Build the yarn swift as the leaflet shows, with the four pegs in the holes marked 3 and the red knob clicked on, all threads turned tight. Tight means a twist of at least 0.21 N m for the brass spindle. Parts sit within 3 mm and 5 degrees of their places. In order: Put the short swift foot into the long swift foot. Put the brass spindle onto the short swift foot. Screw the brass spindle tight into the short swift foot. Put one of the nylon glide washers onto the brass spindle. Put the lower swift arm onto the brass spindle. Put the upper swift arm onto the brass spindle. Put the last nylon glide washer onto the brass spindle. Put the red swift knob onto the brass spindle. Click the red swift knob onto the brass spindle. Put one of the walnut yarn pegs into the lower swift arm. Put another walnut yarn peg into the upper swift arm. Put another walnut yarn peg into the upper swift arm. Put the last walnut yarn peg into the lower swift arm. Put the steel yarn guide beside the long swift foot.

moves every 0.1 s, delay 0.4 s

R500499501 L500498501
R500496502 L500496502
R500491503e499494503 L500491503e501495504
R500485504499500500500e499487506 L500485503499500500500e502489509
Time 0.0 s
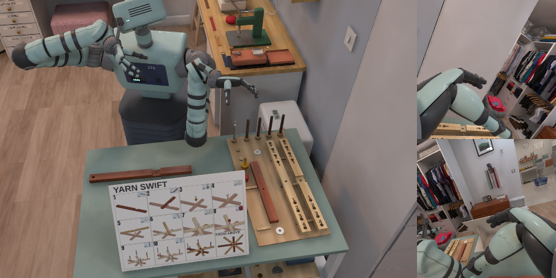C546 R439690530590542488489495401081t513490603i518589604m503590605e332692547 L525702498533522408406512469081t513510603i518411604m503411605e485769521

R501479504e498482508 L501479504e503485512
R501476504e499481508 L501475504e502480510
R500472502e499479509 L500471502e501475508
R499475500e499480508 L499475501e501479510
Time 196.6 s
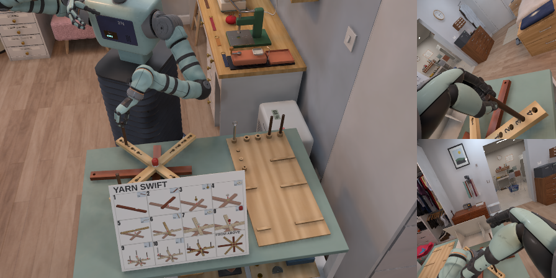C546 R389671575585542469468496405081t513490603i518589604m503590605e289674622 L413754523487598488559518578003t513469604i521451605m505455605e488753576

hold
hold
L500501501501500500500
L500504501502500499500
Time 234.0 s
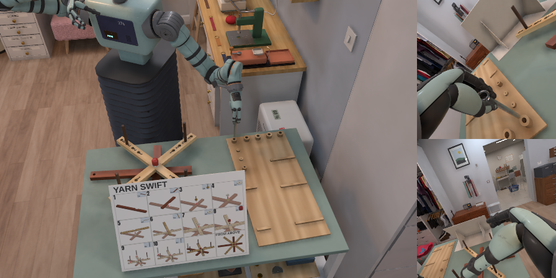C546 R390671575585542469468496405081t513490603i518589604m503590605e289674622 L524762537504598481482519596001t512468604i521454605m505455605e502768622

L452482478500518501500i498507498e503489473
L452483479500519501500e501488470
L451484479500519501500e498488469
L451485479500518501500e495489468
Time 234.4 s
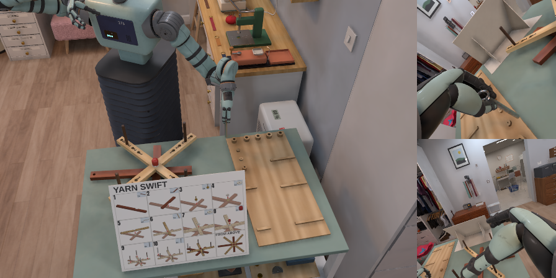C546 R390671575585542469468496405081t513490603i518589604m503590605e289674622 L512756531501598481498519598000t512467604i521453605m505455604e504765616

L450486480500518500500t502490497i498508497e491489467
L449488482499519500500e488491468
L447490484499519501500e484492469
L447493486500518501500e480494470
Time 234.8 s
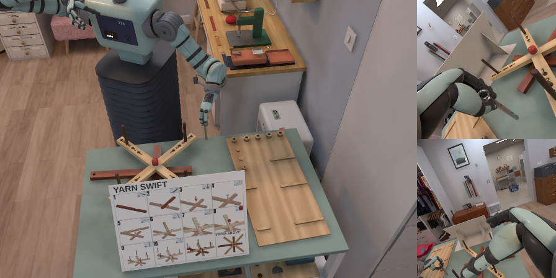C546 R390671575585542469468496405081t513490603i518589604m503590605e289674622 L491750520496598482525518595000t512467604i521453606m505456604e505760603

L446496488500518501500e477495471
L445499490500519501500e473498473
L445502490499519501500e469499475
L446505490499518501500e467499477
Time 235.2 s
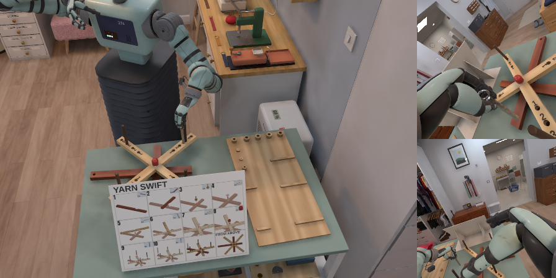C546 R390671575585542469468496405081t513490603i518589604m503590605e289674622 L469746512492598484550518585000t512467604i521454606m505456604e500755589

L446507490500518501500e464499478
L446509489500519500500e461498478
L446510488499519500500e459495480
L447511487499518501500e458493482
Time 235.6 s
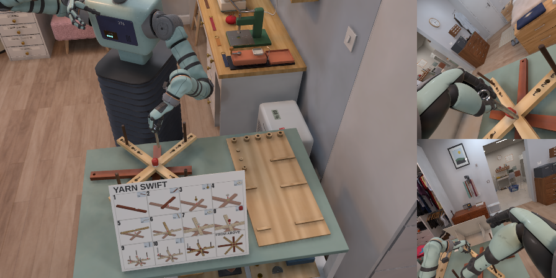C546 R389671575585542469468496405081t513490603i518589604m503590605e289674622 L445746506487598488571518568000t512467604i521454606m505456604e489754577

L448512487500518501500i497509497m500502500e456489482
L448514487500518500500
L449514487499518500500
L452514488499517500500
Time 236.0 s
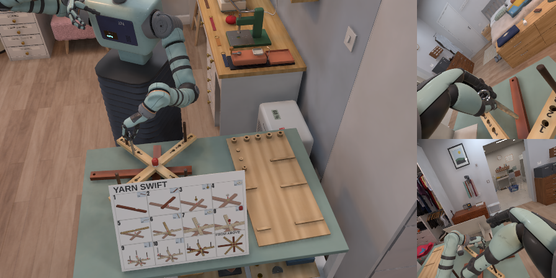C546 R389671575585542469468496405081t513490603i518589604m503590605e289674622 L422751501485599492587517546000t512467604i521454606m505456604e473752568

L456514490499515501500
L466513493499511500500
L478511496499506500500
L489505500
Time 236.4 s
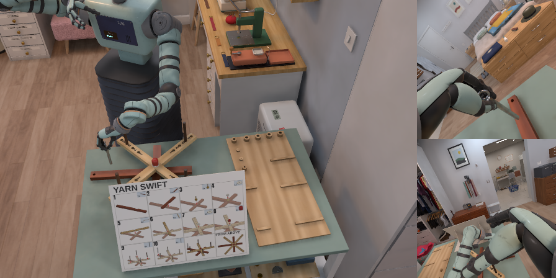C546 R389671575585542469468496405081t513490603i518589604m503590605e290673622 L400758494483598498596517520000t512467604i520453606m505456605e455745560

hold
L501498502499500500500
hold
L500499501
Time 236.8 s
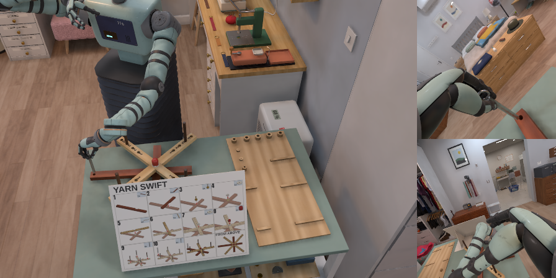C546 R389671575585542469468496405081t513490603i518589604m503590605e290673622 L385764490482598501598518504000t512467604i520453606m505456605e440733556

L500500501501499500500
L502501502502499499500
L502501502502500499500
L502500502502500500500
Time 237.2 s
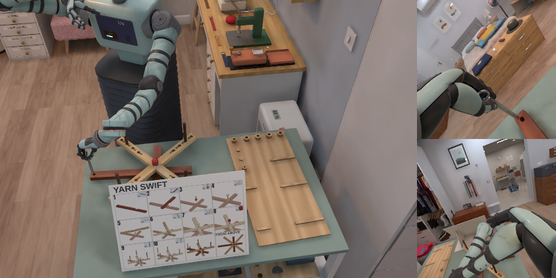C546 R389671575585542469468496405081t513490603i518589604m503590605e289673622 L384765490482598500598518503000t512467604i520453606m505456605e440733556

L501500502
hold
hold
hold
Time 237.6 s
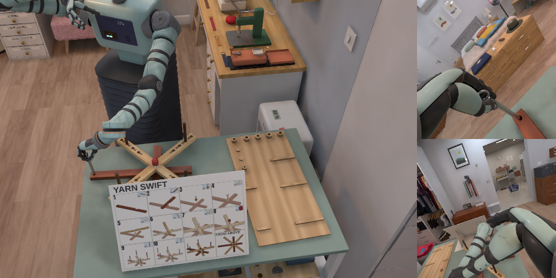C546 R389671575585542469468496405081t513490603i518589604m503590605e289673622 L384766490483598503598517504000t512467604i520453606m505456605e439732555

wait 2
L502498503
hold
Lt501490497i498509496m501501500
hold
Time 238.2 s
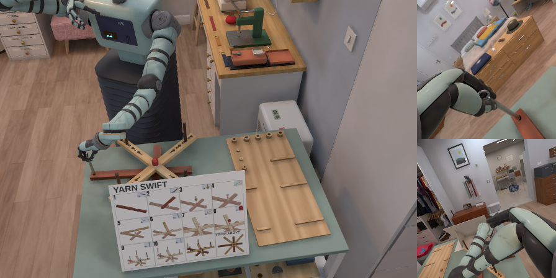C546 R389671575585542469468496405081t513490603i518589604m503590605e289673622 L385766490483598504598517504000t512467604i520453606m505456605e439731555

hold
L500498502
L499499502
hold
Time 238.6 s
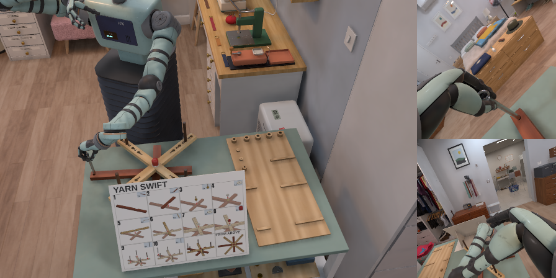C546 R389671575585542469468496405081t513490603i518589604m503590605e289673622 L385766490483598504598517504000t512467605i520453606m505456605e439732555

L500499503
L500500503
L500501502
L500501502
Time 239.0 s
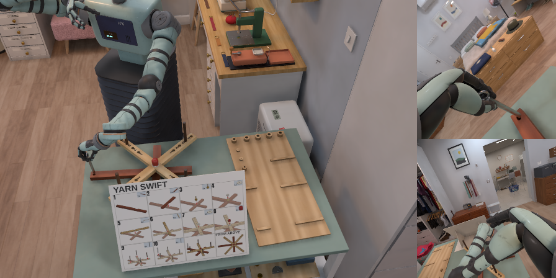C546 R389671575585542469468496405081t513490603i518589604m503590605e289673622 L385767490483598504598517504000t512467605i520453606m505456605e439732555

L501501502
L501502503
L501504503499500500500
L501498502500500500500
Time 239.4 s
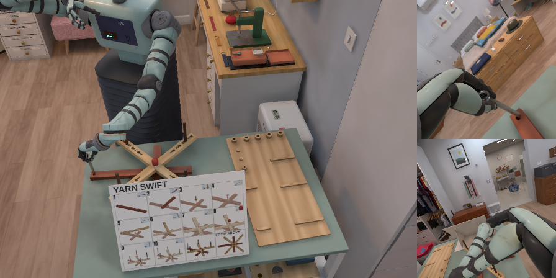C546 R389671575585542469468496405081t513490603i518589604m503590605e289673622 L384768490483598504598517505000t512467605i520453606m505456605e439732555

hold
hold
hold
hold
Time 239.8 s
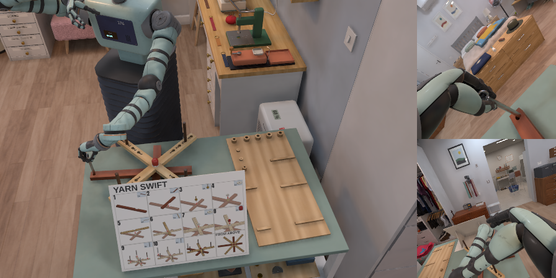C546 R389671576585542469468496405081t513490603i518589604m503590605e289673622 L384768490482598503598518504000t512467605i520453606m505456605e439732555

hold
L501496503499500501500
L500495502
L500494502
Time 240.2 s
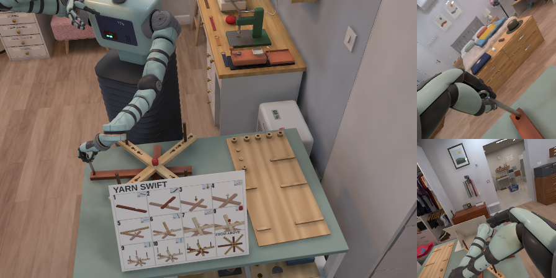C546 R389671575585542469468496405081t513490603i518589604m503590605e289673622 L384768490482598504598517505000t512467605i520453606m505456605e439732555

L500493502
L501494502
L501495502
hold
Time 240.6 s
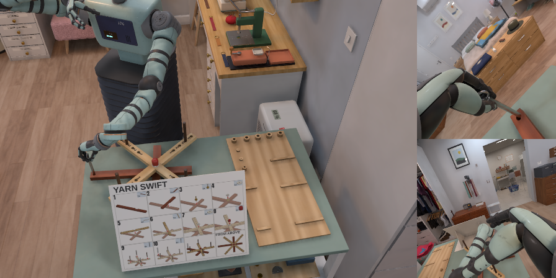C546 R389671575585542469468496405081t513490603i518589604m503590605e289673622 L384767490482598503598518504000t512467605i520453606m505456605e439733555

L500497502
hold
hold
L501499503498500499500
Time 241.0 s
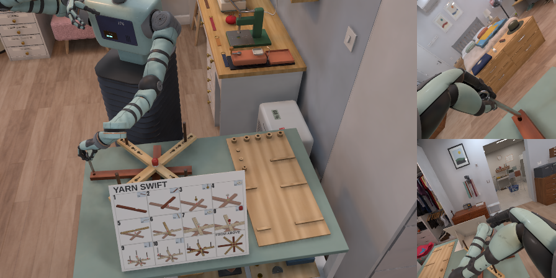C546 R389671575585542469468496405081t513490603i518589604m503590605e289673622 L385766490482598503598518504000t512467605i520453606m505456605e440733555

L501499503496499498500
L501499503496499499500
L501499503497499500500
hold
L500499502499499499500
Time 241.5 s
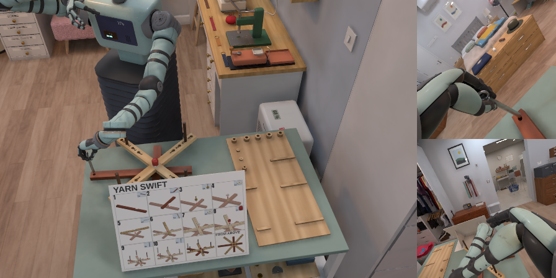C546 R389671575585542469468496405081t513490603i518589604m503590605e289673622 L385766490483598501598517504000t512467605i520453606m505456605e440733556

hold
hold
hold
L500499501
